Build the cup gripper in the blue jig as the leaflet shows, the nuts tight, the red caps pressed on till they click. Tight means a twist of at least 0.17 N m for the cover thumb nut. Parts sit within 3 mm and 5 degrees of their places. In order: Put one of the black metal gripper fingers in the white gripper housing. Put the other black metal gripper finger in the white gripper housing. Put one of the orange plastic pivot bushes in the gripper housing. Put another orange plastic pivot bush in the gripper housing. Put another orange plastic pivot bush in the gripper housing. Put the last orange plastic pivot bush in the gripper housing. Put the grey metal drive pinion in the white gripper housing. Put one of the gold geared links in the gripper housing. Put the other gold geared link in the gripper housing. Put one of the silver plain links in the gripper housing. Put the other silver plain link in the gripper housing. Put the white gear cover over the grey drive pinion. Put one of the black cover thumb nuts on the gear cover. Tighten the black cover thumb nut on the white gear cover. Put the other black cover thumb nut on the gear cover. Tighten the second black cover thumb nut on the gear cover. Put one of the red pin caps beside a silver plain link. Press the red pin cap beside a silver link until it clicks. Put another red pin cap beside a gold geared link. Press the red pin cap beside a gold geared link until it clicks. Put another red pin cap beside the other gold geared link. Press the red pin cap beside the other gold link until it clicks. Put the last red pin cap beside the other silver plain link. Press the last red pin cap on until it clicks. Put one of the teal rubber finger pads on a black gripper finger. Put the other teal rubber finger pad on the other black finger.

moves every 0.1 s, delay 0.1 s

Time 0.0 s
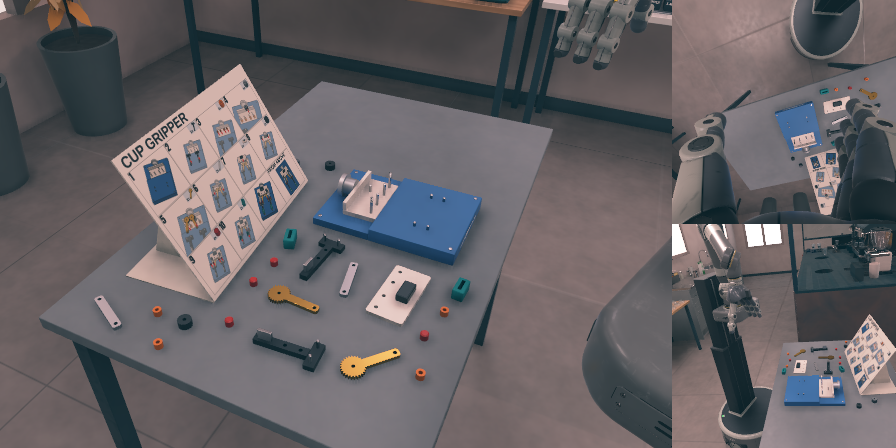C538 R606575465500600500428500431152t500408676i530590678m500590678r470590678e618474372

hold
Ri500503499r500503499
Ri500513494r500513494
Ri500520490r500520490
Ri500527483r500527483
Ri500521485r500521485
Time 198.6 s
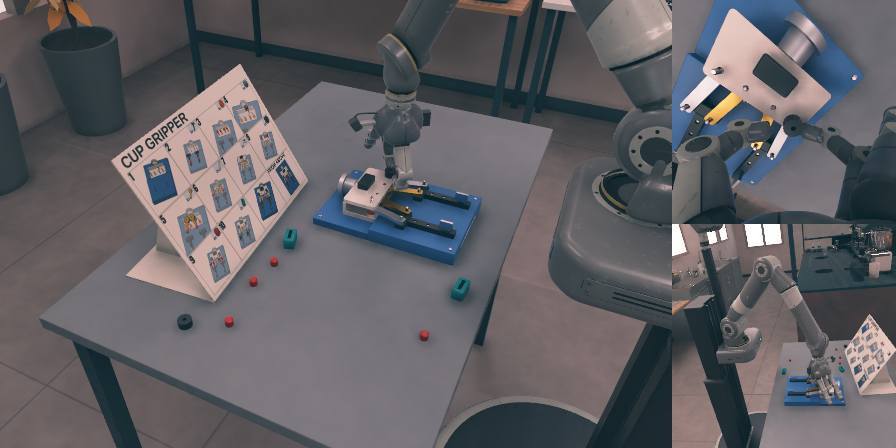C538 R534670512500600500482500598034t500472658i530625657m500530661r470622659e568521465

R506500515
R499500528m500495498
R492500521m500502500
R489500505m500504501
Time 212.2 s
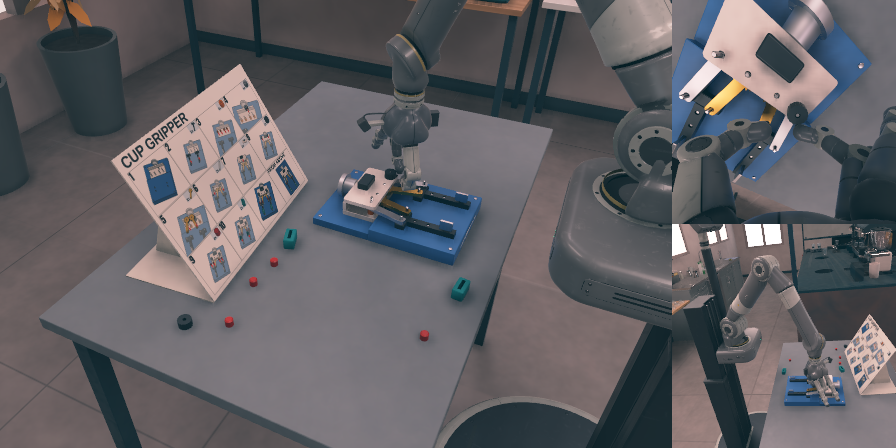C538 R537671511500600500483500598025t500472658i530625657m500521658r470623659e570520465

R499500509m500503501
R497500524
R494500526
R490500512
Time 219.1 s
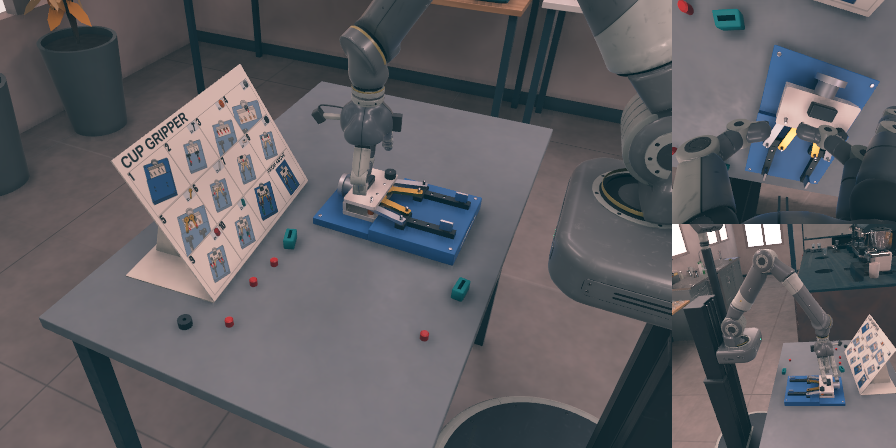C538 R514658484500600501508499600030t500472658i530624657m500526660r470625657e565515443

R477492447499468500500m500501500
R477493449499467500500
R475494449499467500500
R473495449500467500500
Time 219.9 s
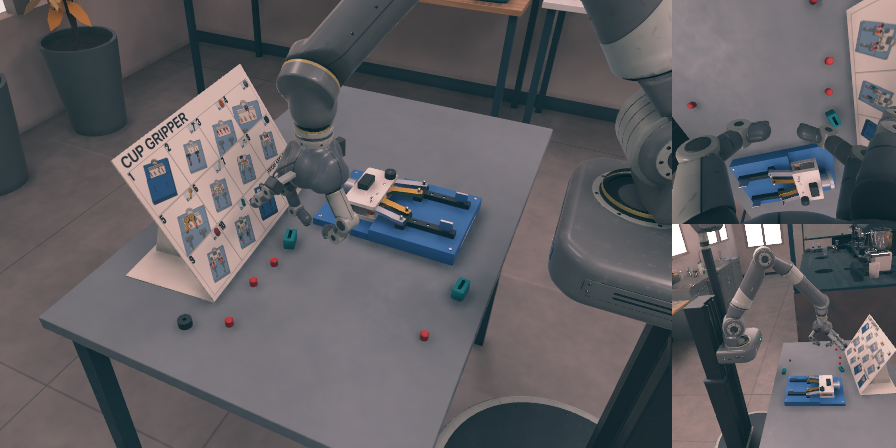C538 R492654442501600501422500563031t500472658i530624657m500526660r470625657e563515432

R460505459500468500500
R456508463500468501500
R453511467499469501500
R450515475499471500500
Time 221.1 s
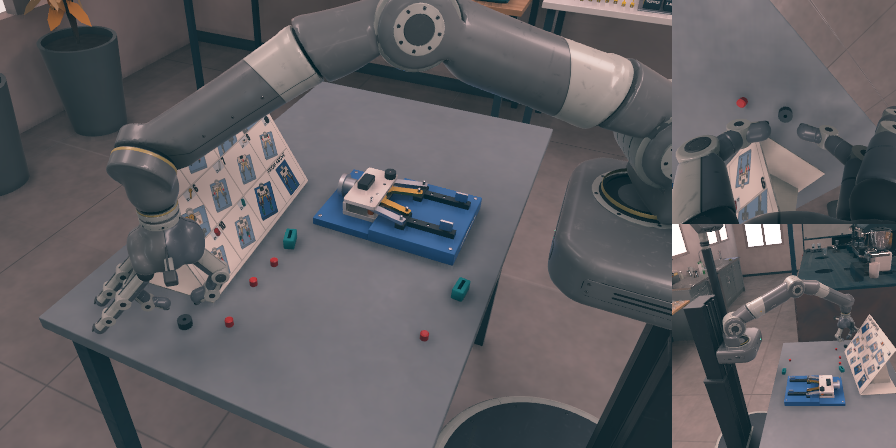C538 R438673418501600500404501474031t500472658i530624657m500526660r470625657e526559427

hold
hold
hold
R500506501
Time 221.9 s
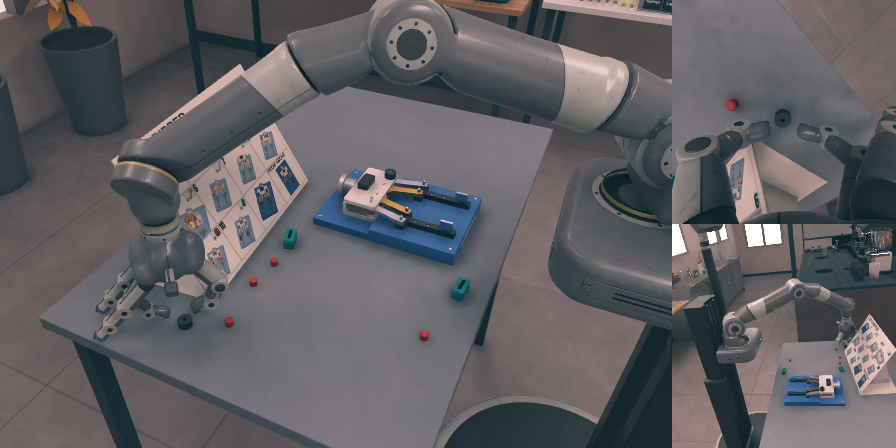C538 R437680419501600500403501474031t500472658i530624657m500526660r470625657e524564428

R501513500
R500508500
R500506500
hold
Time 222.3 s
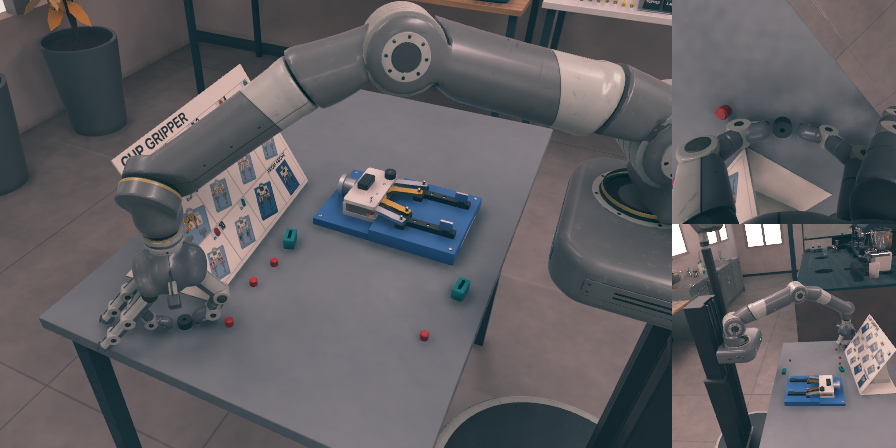C538 R437685419500600500403500474031t500472658i530624657m500526660r470625657e523567428

hold
hold
hold
R501500500t500505500m500495500
R501501500
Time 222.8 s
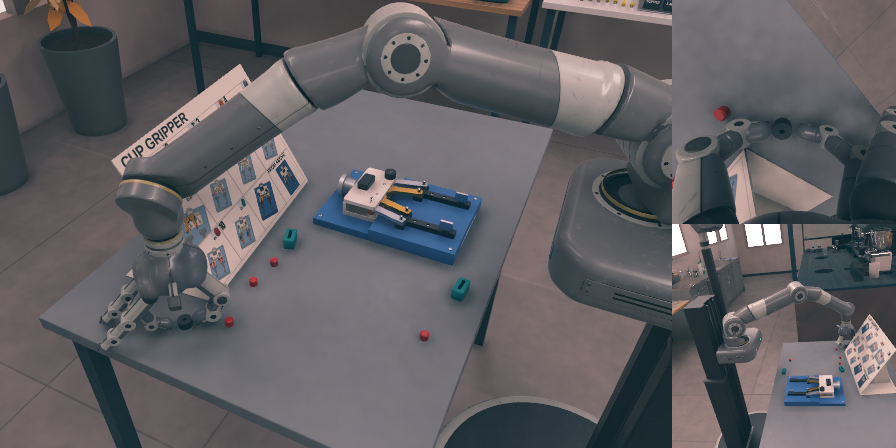C538 R437686419500600500403500474031t500472658i530624657m500526660r470625657e523568428

Rt500505500m500495500
R500501500t500503500m500495500
Rt500498500m500499500
Rt500500498i500499501m500497498r500497502
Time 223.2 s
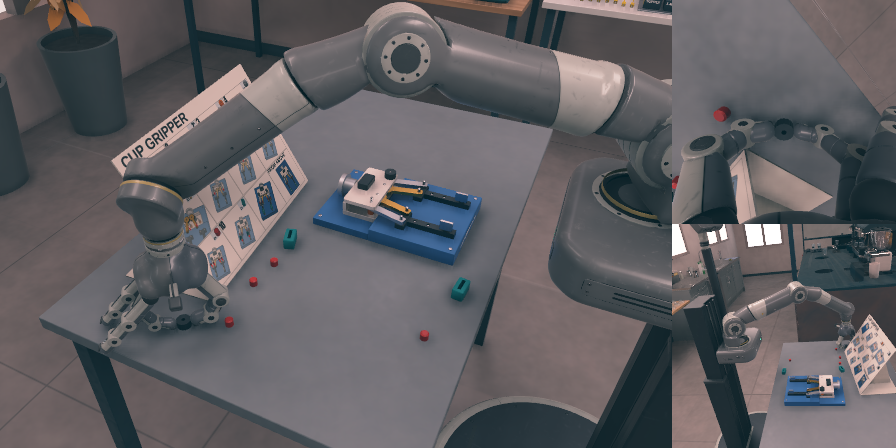C538 R438686419500600500403500474021t500476658i530624657m500521661r470625657e523568428

Ri500495504m500497498r500494506
R501500500t500502499i500493506m500496499r500493506
R501495500i500493506r500492506
R501490501i500492506r500492506
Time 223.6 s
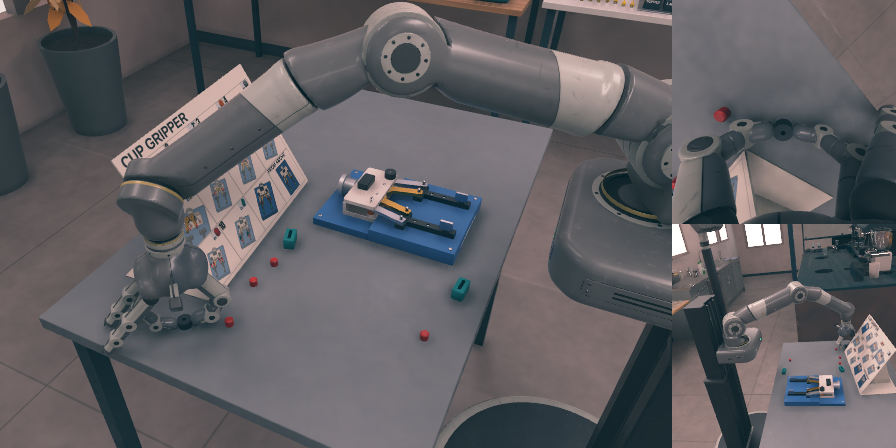C538 R438685419500600500403500474021t500475657i530619662m500520660r470618663e523567428

R502486501t500503500i500495504r500492506
R505483502m500496498r500492505
R514483505500498500500t500503499i500497502
R524484508500495500500i500499500r500495503
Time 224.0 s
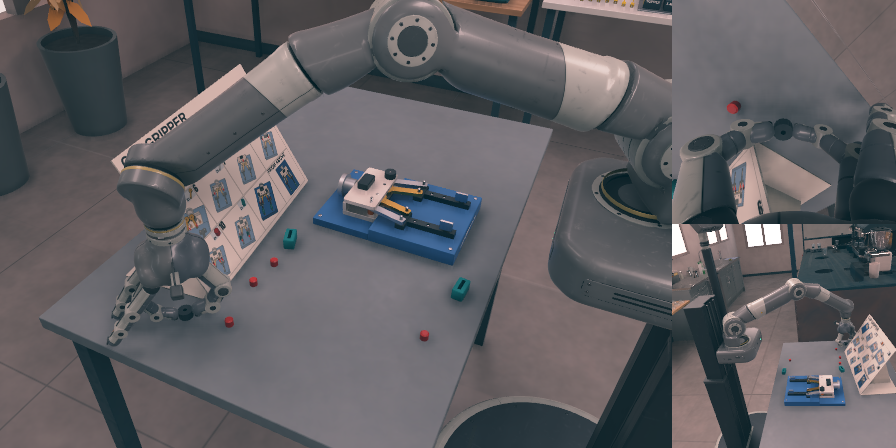C538 R440680419500600500404500474020t500476658i530614666m500520660r470609669e525563428

R533482513500491499500
R538479517500486499500i500498501
R543477523500481499500i500494504
R546476527500478499500
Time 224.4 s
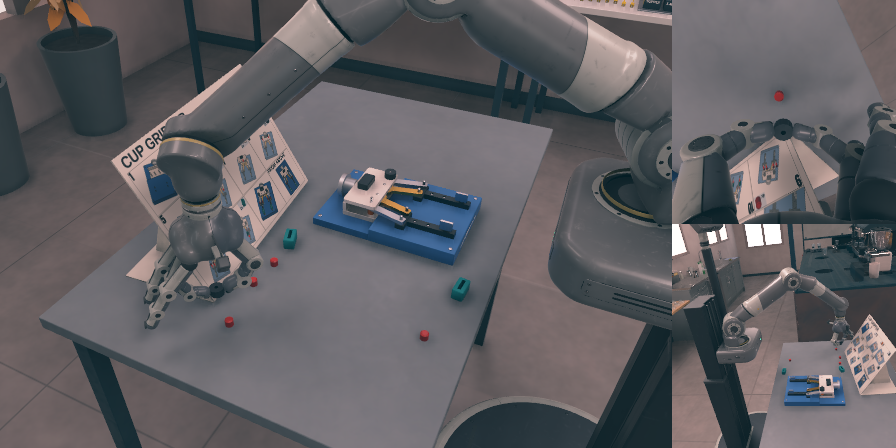C538 R457670427500600501411500453020t500476658i530610668m500520660r470606671e536542436

R545476531499476499500
R544477534500476499500
R543479537500476499500
R542481538500477498500
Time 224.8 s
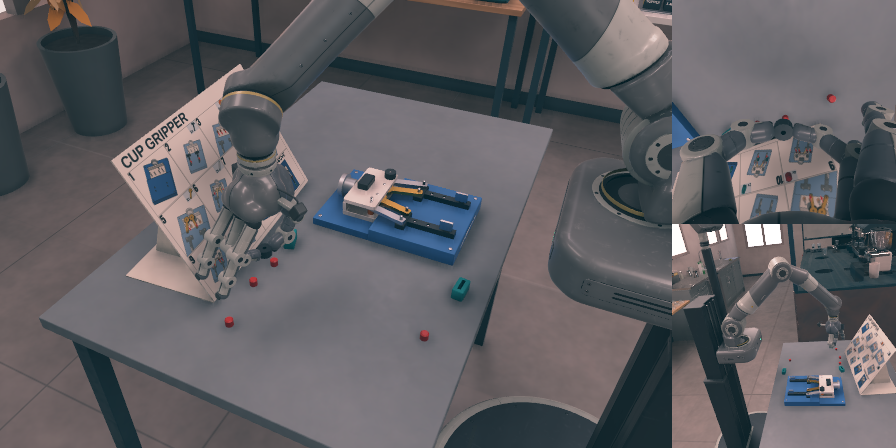C538 R476660442499600500434499425020t500476658i530606671m500520660r470606671e552526447

R542484540500481498500
R542488542500485499500
R542493544500492499500
R542498545
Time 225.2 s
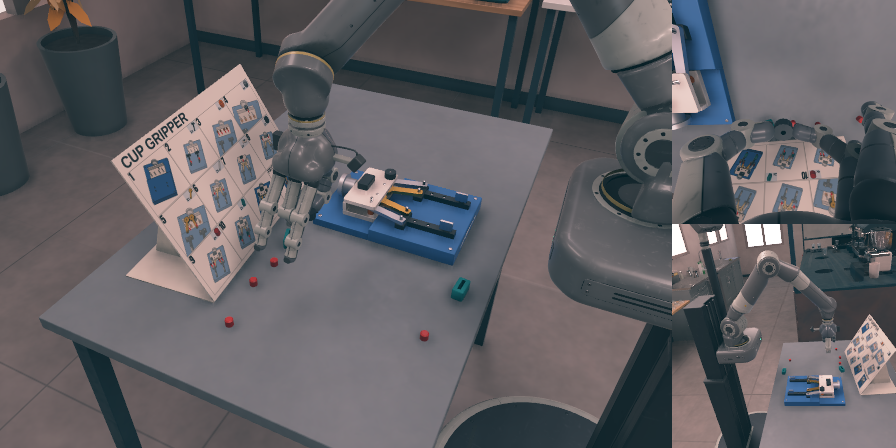C538 R492655458499600500453500412020t500476658i530606671m500520660r470606671e563519453

R541506545500500499500
R540512544
R536517541
R531519536
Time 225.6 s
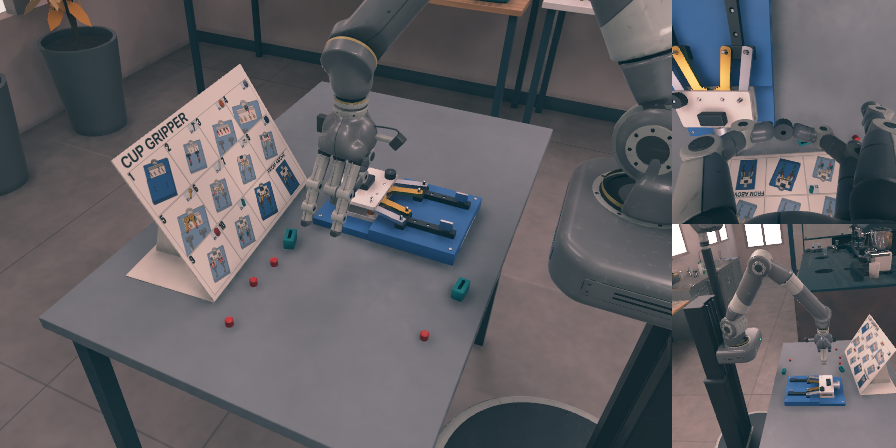C538 R510658478500600500453500412020t500476658i530606671m500520660r470606671e574516461

R524517528
R517513521
R509510512
R503508505
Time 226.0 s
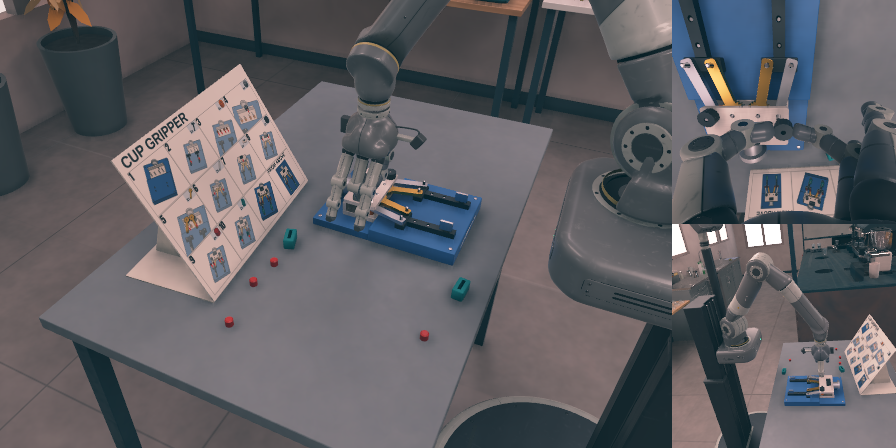C538 R520666490500600500453500412020t500476658i530606671m500520660r470606671e576519469

R500504501
R500501500
hold
hold
R501501500
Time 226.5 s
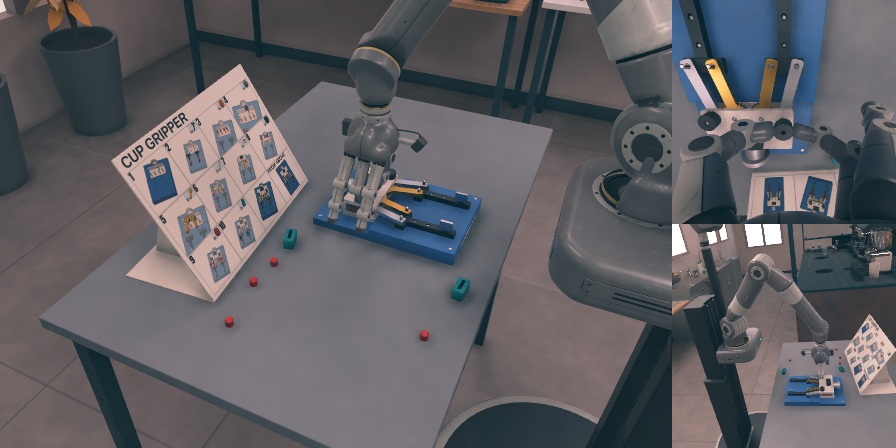C538 R520667490500600500453500412020t500476658i530606671m500520660r470606671e576519469

hold
R501502501
R500503501
R500504500
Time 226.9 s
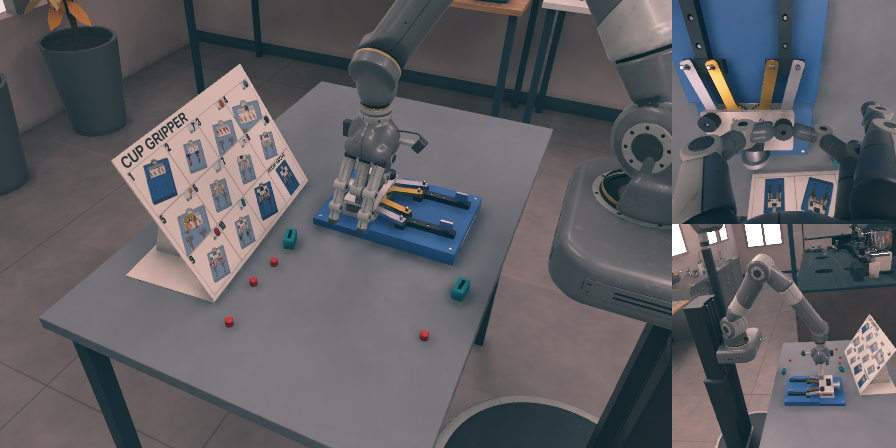C538 R520668491500600500453500412020t500476658i530606671m500520660r470606671e575520470

R500504500
R500506500
R500507500500502500500
R500505500500511500500
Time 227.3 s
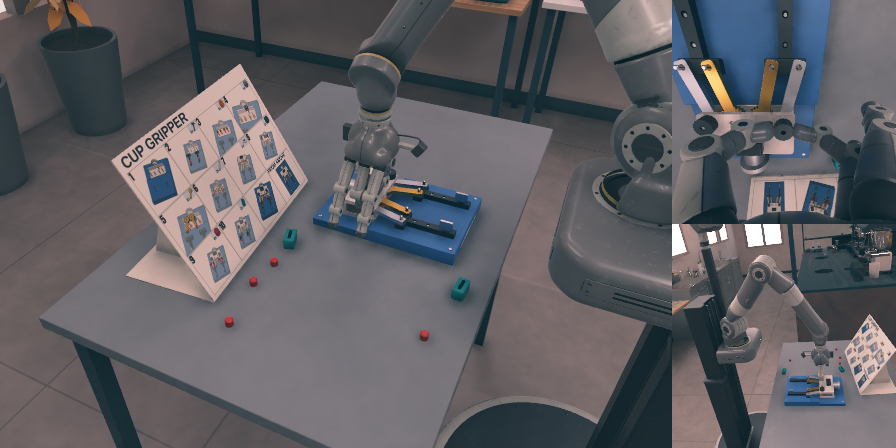C538 R520670491500600500453500412020t500476658i530606671m500520660r470606671e574520470

R500501500500522500500
R500500500500533500500
R499500500500542500500
R500500501500545500500
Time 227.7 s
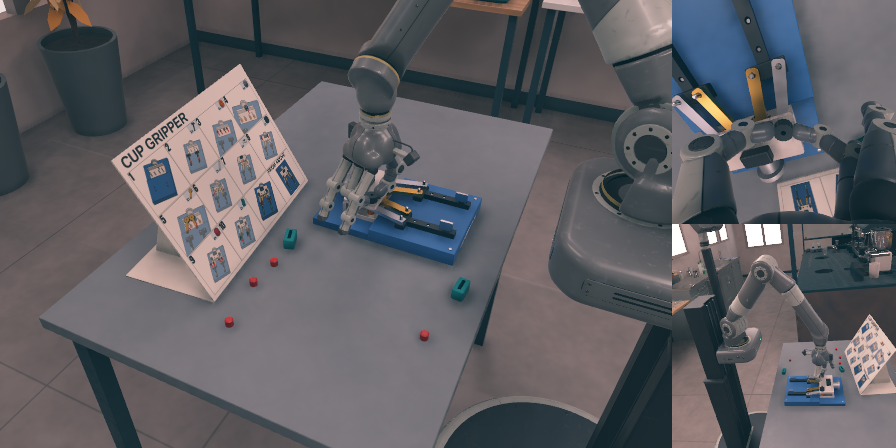C538 R520671491500600500422500437019t500477657i530606671m500520660r470606671e572521468

R500500500501544500500
R500500500501542500500
R500500500500538500500
R500500500500528500500
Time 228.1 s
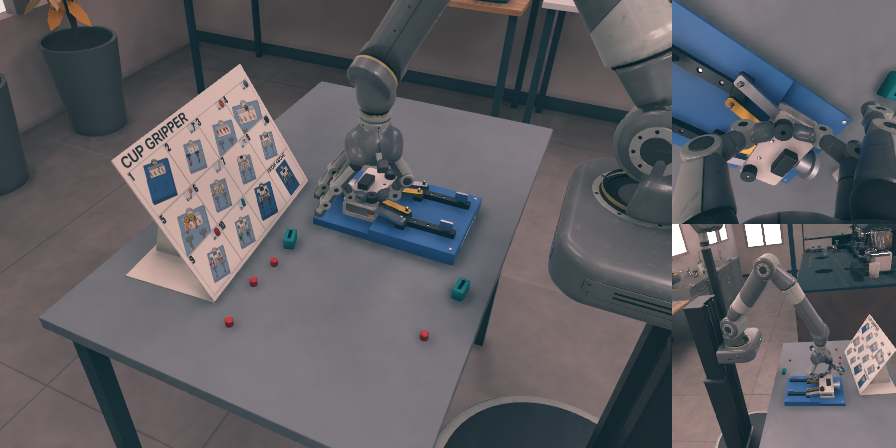C538 R520671491501600500400501499019t500477657i530606671m500519660r470606671e568520462

R500500500500517500500
R500500500500508500500
hold
hold
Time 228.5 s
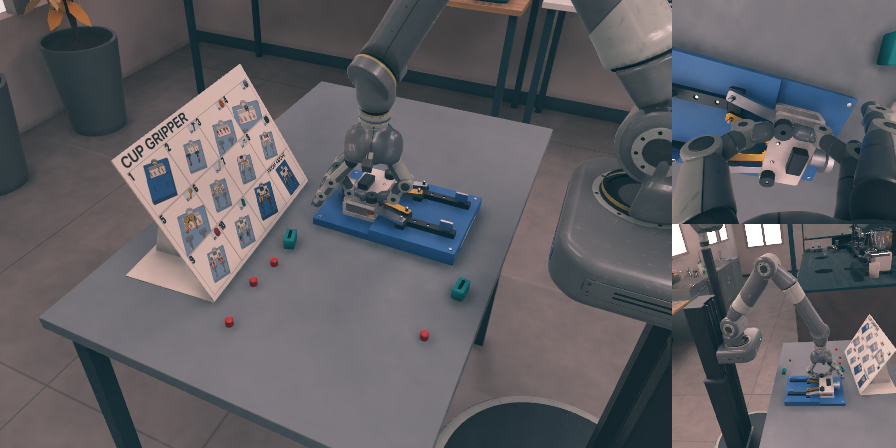C538 R520671491501600500403501522019t500477657i530606671m500519660r470606671e566520460

R500499500t500501500m500497499
Rm500499500
R500499500t500499500m500501500
R500498500t500498500m500502500
R500499500t500496500m500503500
R500500500500498500500t500496500m500503500
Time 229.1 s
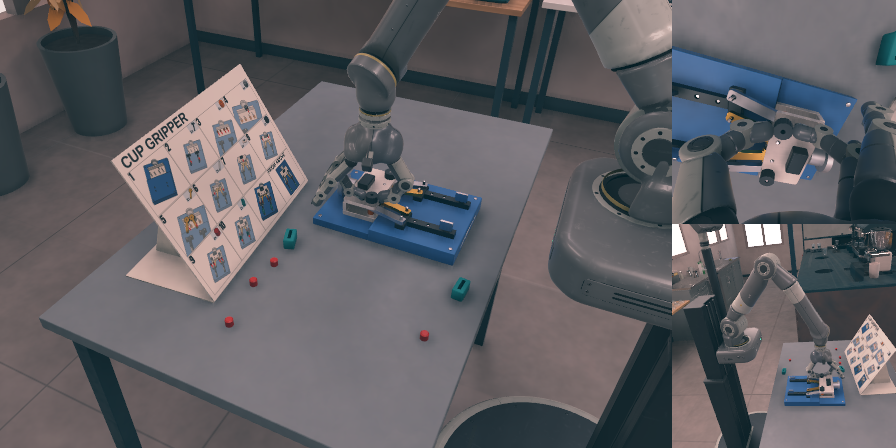C538 R520670491501600500402500522022t500475658i530606671m500521660r470606671e566520460

R500501499500484500500t500498500i500503498m500504500r500503498
R500501499500468500500i500510493r500511493
R501500498500460500500i500514490r500514490
R502500496500460500500i500513490r500513490
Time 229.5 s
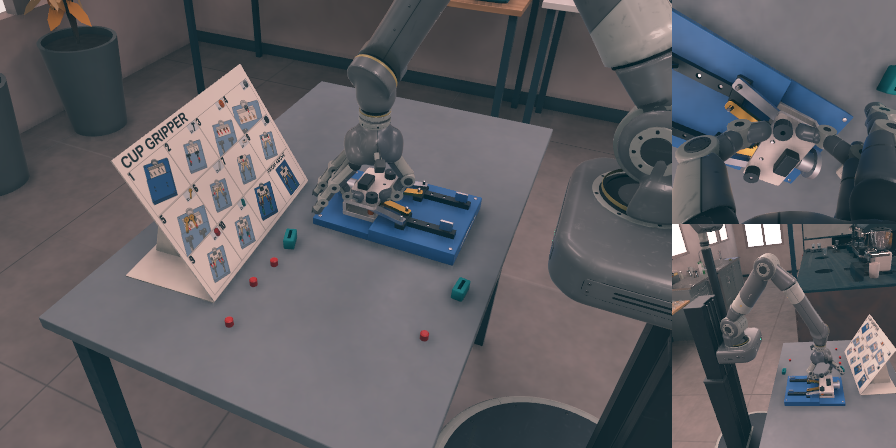C538 R520671490500600500401500489029t500472658i530612667m500525660r470612667e568520462

R507500492500469500500i500509493r500509493
R512500490500481500500
R514499495500491500500i500502498r500502498
R512499502i500501499r500501499
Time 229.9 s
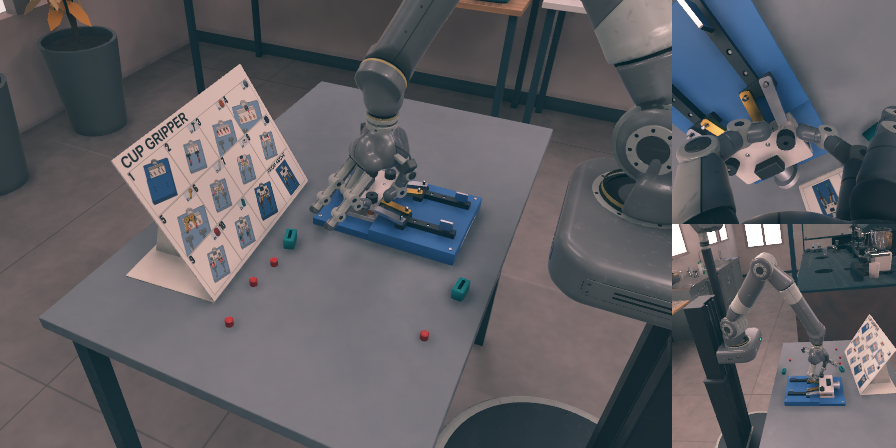C538 R525670487500600501414501450029t500472658i530624658m500525660r470624658e573518464

R504500508
R497501510i500504497r500504496
R493500509i500503497r500503497
R492500511r500503497
